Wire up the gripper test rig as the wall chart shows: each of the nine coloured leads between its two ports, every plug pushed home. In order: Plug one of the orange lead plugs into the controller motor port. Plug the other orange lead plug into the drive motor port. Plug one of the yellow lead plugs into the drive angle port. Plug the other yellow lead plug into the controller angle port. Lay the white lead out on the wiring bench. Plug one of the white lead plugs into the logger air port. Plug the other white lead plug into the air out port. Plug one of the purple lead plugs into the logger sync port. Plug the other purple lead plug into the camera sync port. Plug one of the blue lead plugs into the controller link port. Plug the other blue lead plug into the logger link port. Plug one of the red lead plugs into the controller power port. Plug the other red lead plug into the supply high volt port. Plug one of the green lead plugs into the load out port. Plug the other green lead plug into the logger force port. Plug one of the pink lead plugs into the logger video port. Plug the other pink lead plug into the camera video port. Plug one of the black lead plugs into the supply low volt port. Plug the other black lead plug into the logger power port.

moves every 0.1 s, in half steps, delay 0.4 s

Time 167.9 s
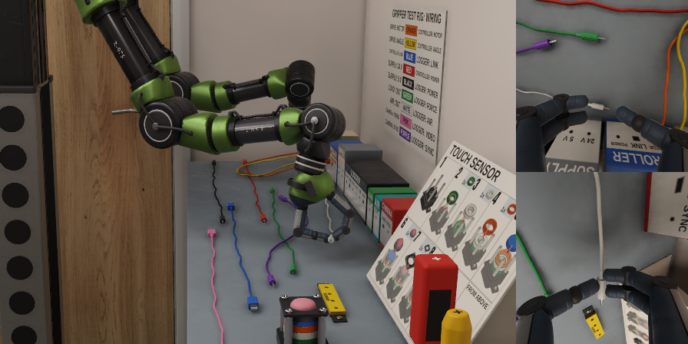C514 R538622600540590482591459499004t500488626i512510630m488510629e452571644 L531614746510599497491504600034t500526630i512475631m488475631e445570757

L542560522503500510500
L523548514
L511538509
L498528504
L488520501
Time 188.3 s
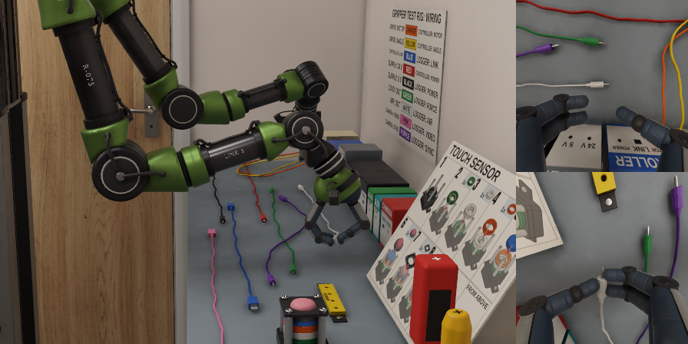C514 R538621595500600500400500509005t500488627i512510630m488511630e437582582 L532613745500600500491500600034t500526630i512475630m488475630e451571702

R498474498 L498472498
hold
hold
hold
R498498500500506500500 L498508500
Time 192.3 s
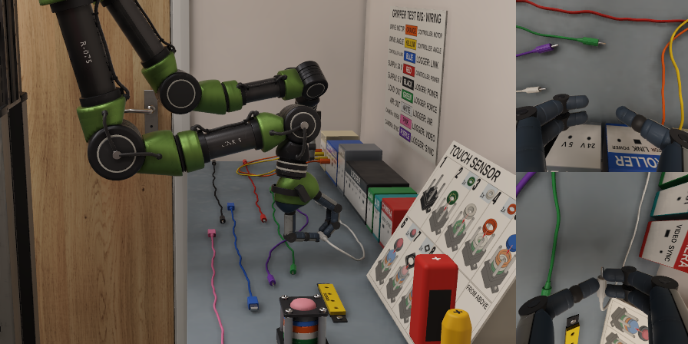C514 R533621601550586510581449528005t500488628i512510630m488510630e435573582 L532613745500600500491500600034t500526630i512475630m488475630e450562702

R496500500510518503500
hold
hold
hold
hold
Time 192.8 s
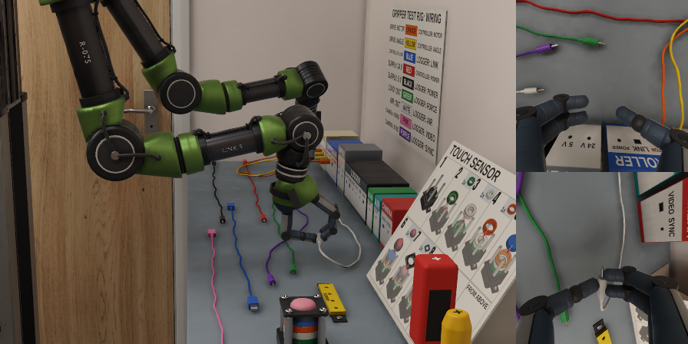C514 R532622602549587508587451492005t500488628i512510630m488510630e435573582 L532613745500600500491500600034t500526630i512475630m488475630e450562702

L499498494500494500500t500495500i500505500m500505500
L497498488500486498500
L498498476501472494500t500495500i500505500
L498498464501458490500t500498499i500501500m500501500
L499498454500444482500t500494497i500504499m500504499
L497498447498436476500t500498499i500501500m500501500
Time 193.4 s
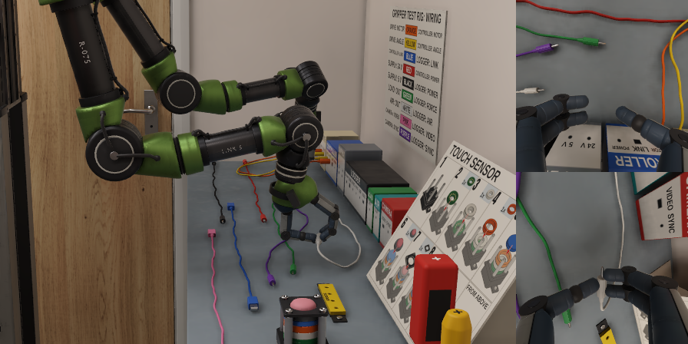C514 R532622602549587508587452490005t500488628i512510630m488510630e435573581 L532613745500600500490500600032t500525630i512476631m488476630e450562702

L496498443497432470500t500494497i500505498m500504498
L496500441495430465500t500500501i500501500m500501500
L496500441492430463500t500502502i500500501m500500501
L496500441488430463500
L496500441484430462500
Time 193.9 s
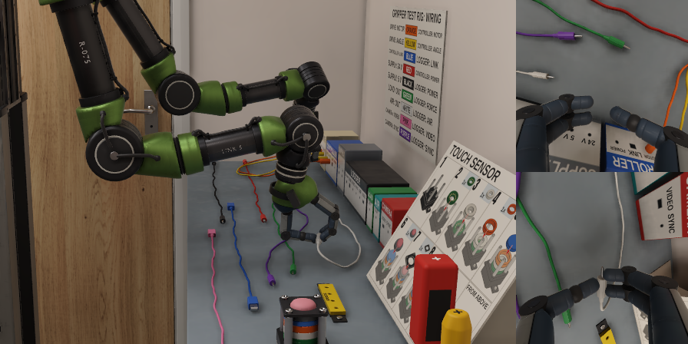C514 R532622602549587508587452490005t500488628i512510630m488510630e435573581 L532613737511599502458503591019t500518628i512482630m488481630e449564699

L496500441480432462500
L496500441476434461500
L496500441474436463500
L496500441469436467500
L498498441467438470500
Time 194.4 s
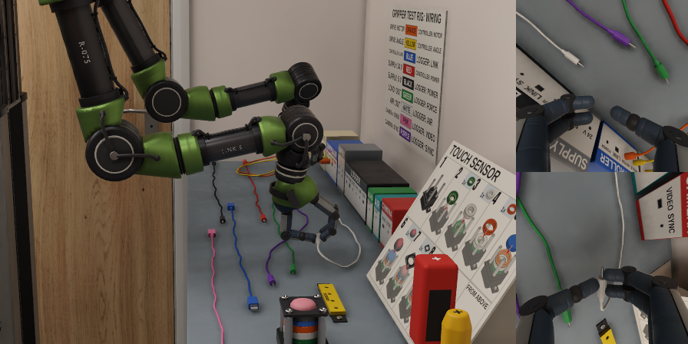C514 R532622602549587508587452490005t500488628i512510630m488510630e435573581 L532614725534594506424524561020t500519629i512482631m488482631e441568695

L498500441464438476500
L500500442464440482500
L500500446463444488500
L499498452465450492500
L498498462472462495500
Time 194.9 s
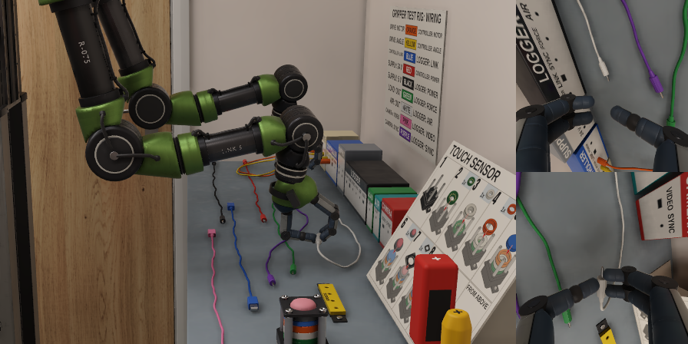C514 R532622602549587508587452490005t500488628i512510630m488510630e435573581 L532614715551586508415549521020t500519630i512482631m488482631e434570693

L499498474480474498500
L498498484488486499500
hold
hold
hold
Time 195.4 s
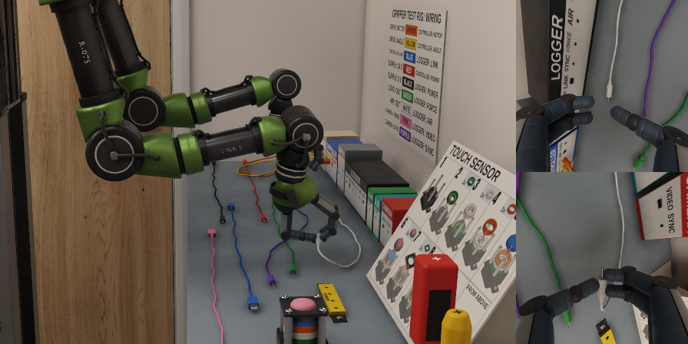C514 R532622602549587508587452490005t500488628i512510630m488510630e435573581 L533614704555583509420556477020t500519630i512482631m488482631e431571692

hold
B500501499
R500498498 B500503498
R502498496500498500500 B500507496
R507498495 B500510493
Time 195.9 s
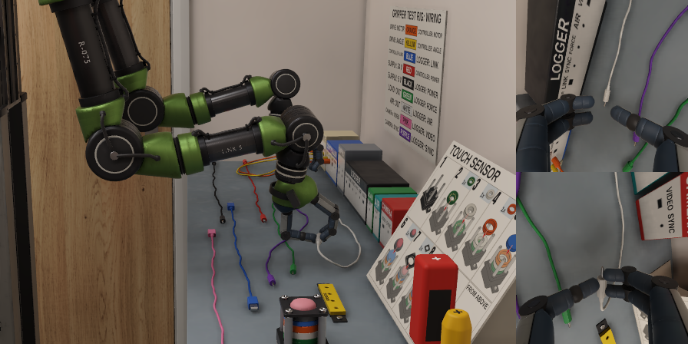C514 R532622602549587508587452490005t500488628i512510630m488510630e435573581 L533614702555583508422555470020t500519630i512482631m488482631e431572692

R507498495498496500500 B499512491
R509498493498494500500 B499513491
R507498491 B499514491
R507500490500496500500 B500513491
R507500490500496500500 B500511491
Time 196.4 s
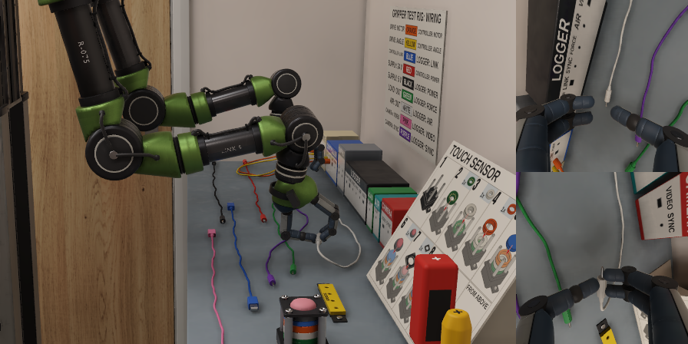C514 R532622602549587508587452489005t500488628i512510630m488510630e435573584 L534614703555583507421555471020t500519630i512482631m488482631e432572695

R506500492 B500509493
R504498492 B499506496
R502498496500498498500
hold
hold
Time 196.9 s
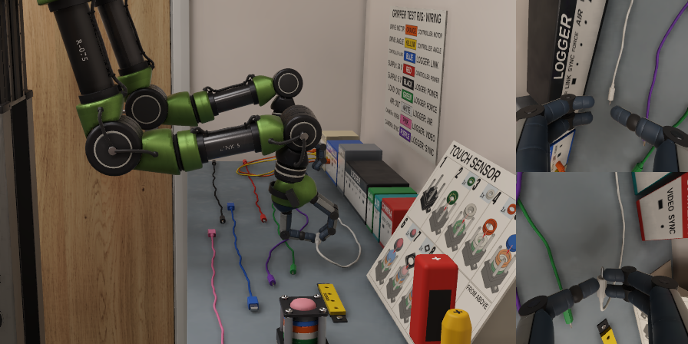C514 R532622602549587508587452489005t500488628i512510630m488510630e434573589 L535614705556583505421555474020t500519630i512482631m488482631e433572700

hold
hold
hold
hold
Rt500508495
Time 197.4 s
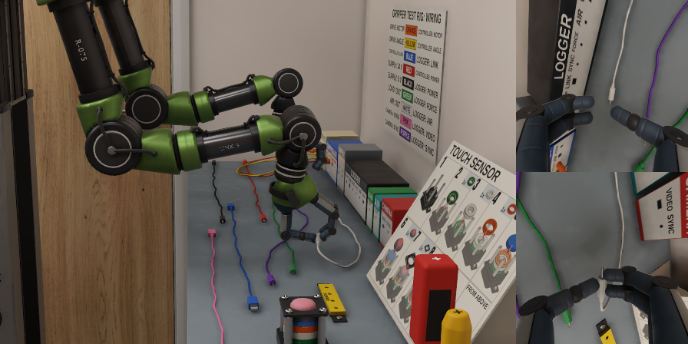C514 R532622602549587508587451490005t500488628i512510630m488510630e434573589 L535613705556583505421555474020t500519630i512482631m488482631e433572700

hold
hold
L502510500t500503500i500496500m500497500
L508524500500500502500
L516544501500500508500t500503500
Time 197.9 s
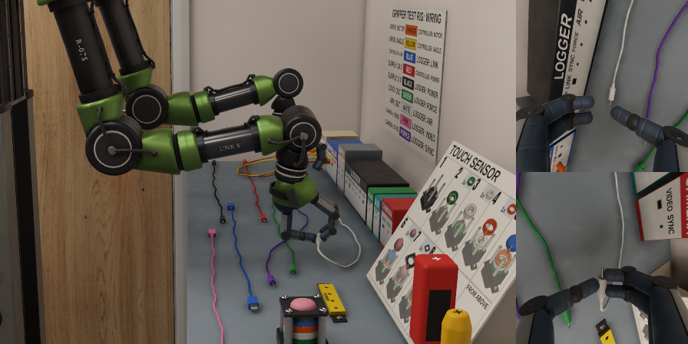C514 R532622602549587508587451490005t500488628i512510630m488510630e434573589 L535614706556583505421555474020t500519630i512482631m488482631e433572700

L524560501497500518500
L528566501496500532500
L526564501496500544500
L518554501498500548500
L512544501498500548500
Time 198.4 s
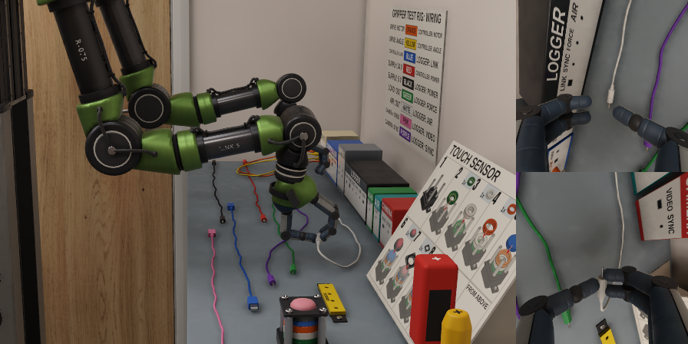C514 R532622602549587508587451490005t500488628i512510630m488510630e434573589 L536618706554584505419553474026t500522630i512479631m488479631e434571700

L506530500498500548500
L504520500496500548500
L500508500496500540500
L498502500496500532500
L496498500
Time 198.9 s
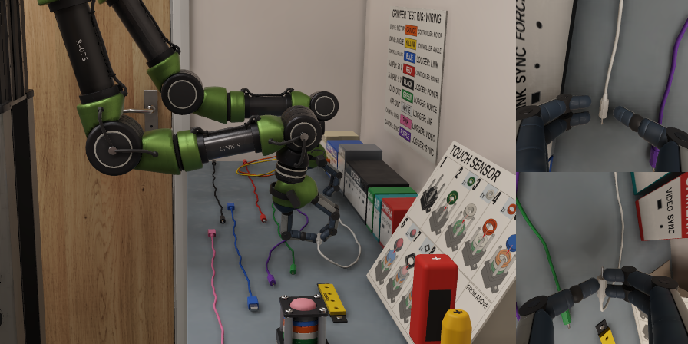C514 R532622602549587508587451490005t500488628i512510630m488510630e434573589 L541631706527596503408527473027t500523630i512478631m488479631e453563702

hold
hold
hold
hold
hold
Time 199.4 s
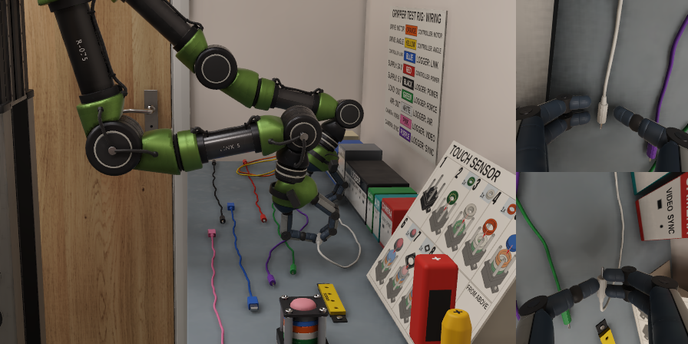C514 R532622602549587508587451490005t500488628i512510630m488510630e434573589 L541633706504600501404504473027t500523630i512478631m488479631e473547703

L498512500500500502500t500496500i500505500m500504500
L498524500t500495500m500505500
L496524500t500495500i500505500m500505500
Lt500496501i500505500m500505500
Lt500497502i500505500m500505500
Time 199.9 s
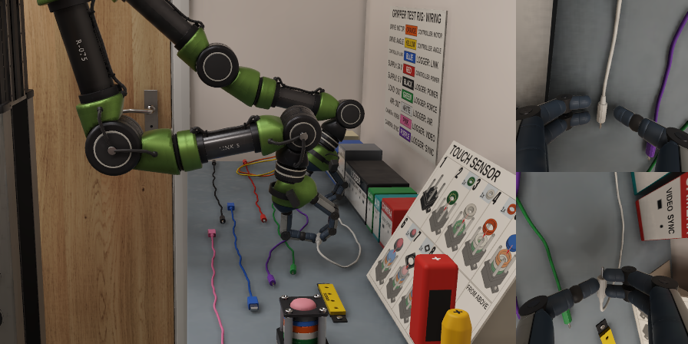C514 R532622602549587508587451490005t500488628i512510630m488510630e434573589 L541633706503600501404504473026t500522630i512479631m488479631e475546704

Lt500498502i500505500m500505500
Lt500498502i500505500m500505500
Lt500503502i500505500m500505500
Li500504501m500499501
L492512500t500500501i500501499m500501499
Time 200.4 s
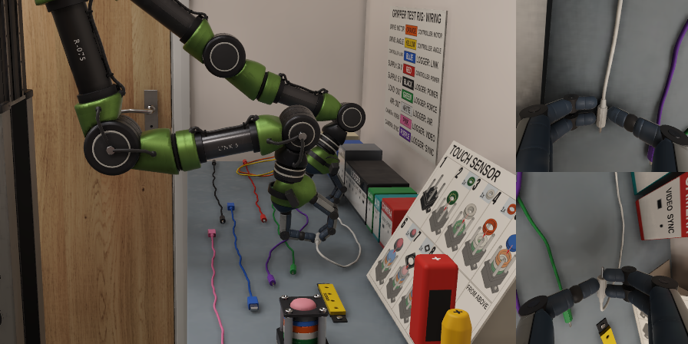C514 R532622602550586508587451490005t500488628i512510630m488510630e434572589 L541635706503600501404503473010t500514627i512487630m488487630e479540704

Lt500494498i500504498m500504498
Lt500489495i500507496m500508496
Lt500489495i500508496m500509496
R500498500496494500500 L492508500500500496500i500508496m500509496
R500500500492488500500 L492504500500500490500
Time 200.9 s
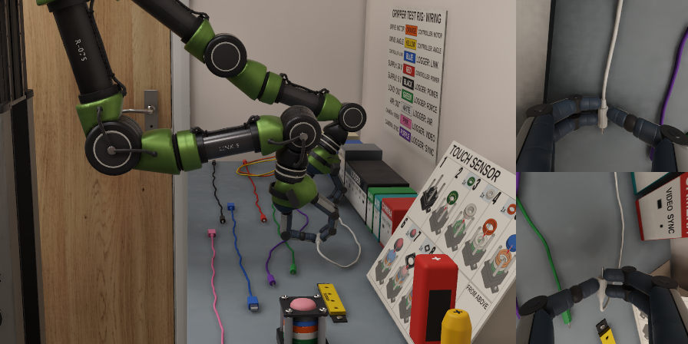C514 R532622602550587508587451490005t500488628i512510630m488510630e434572589 L541635706503600501404503473007t500514626i512490630m488489630e479540704

R500500500486476499500 L492498500501500478500
R500502500480464499500 L492490500504500468500
R500502498474452499500 L490480500504502460500
R500502498468446498500 L490474500504502458500
R500502498466440500500 L490472500504504462500
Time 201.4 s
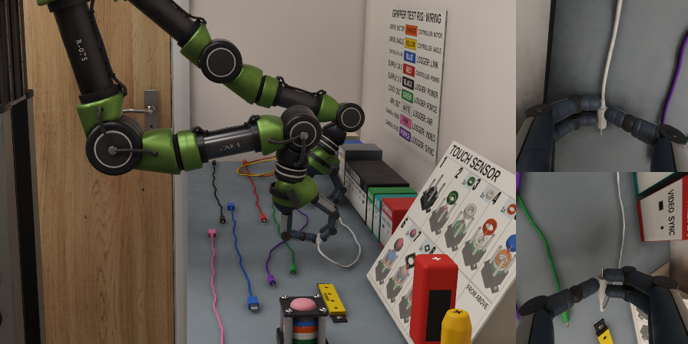C514 R532622602549587508587451494005t500488628i512510630m488510630e434572589 L541635706506600501404506473004t500511625i512491629m488489629e476544704

R500502498466438504500m500493496 L492474502503506472500
R502502498467436510500t500510494i500492495m500492495 L492478502505510480500
R504502498469436517500t500511493i500491495m500491494 L492480504505510488500
R504502498469438523500 L492482504504510492500
R504502498471438527500t500511493i500490495m500490495 L492482504504510492500
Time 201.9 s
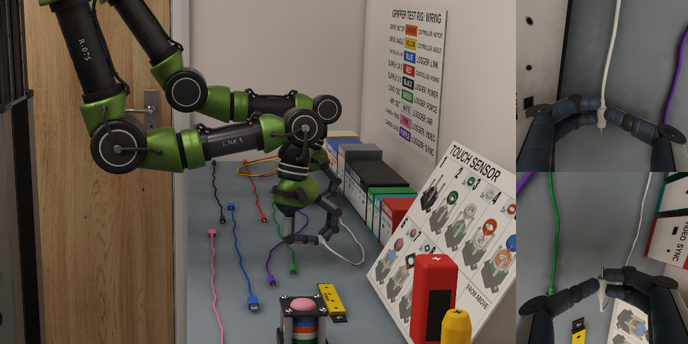C514 R533623601547588508582453533005t500488628i512510630m488510630e435572591 L541631706530595503408530474004t500511626i512490629m488489630e456561702

R504500498474440531500 L490482504504510492500
R504500498476440535500 L490482504504510492500
R504500498480440537500 L490482504504510494500
R504500498482440537500 L492484504506510494500
R504502496484436531500 L492486508506510494500
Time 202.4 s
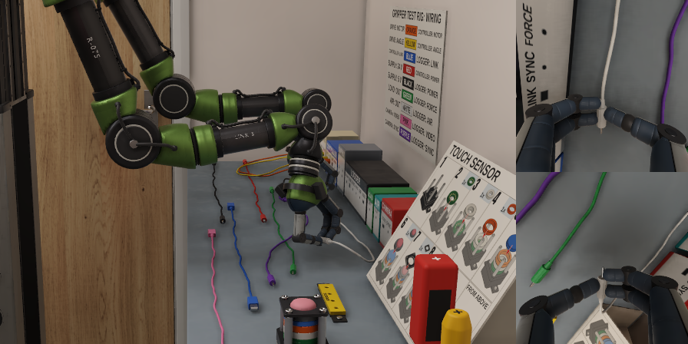C514 R534624601532595506563474573004t500489627i512510630m488510630e441570593 L540628707538592503409538482004t500511626i512490629m488489630e449565701

R502502496489434525500t500510494i500492495m500492495 L491488512506508494500
R500504494491428518500t500507496i500493496m500494496 L489492519504506496500
R500504494496424510500 L489492527504504498500
R500504492498422504500 L486494531
R500504492498420500500m500493497 L486496533504502500500
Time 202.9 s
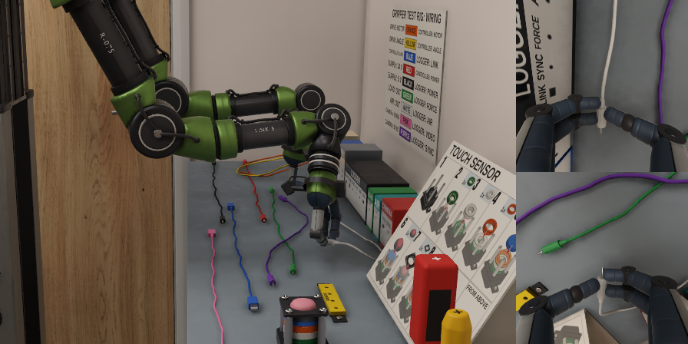C514 R534624601506600502530496595004t500489627i512510630m488510630e451566597 L539624708543590504410543489004t500511626i512490629m488489630e445567701

R502504492498420498500 L486498535
R500504492500420498500 L488500535504500500500
R502504490500420498500 L488500535504500500500
R500504490500420500500 L486500535504500500500
R500504490500418498500 L486498535504500500500
